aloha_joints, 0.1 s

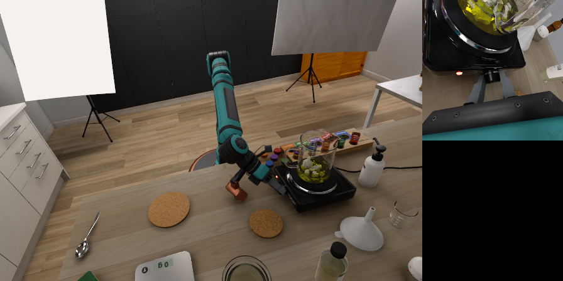R joints 14 -6 115 54 56 41, 682 0 949, 51 56 -65, 81 -5 59, 31. Base. Camera 1166 -327 1603, -79 17 -59, 28 95 -12
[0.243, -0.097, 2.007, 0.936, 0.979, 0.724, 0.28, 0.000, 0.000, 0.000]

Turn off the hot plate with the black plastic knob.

[0.243, -0.097, 2.006, 0.933, 0.983, 0.725, 0.00, 0.000, 0.000, 0.000]
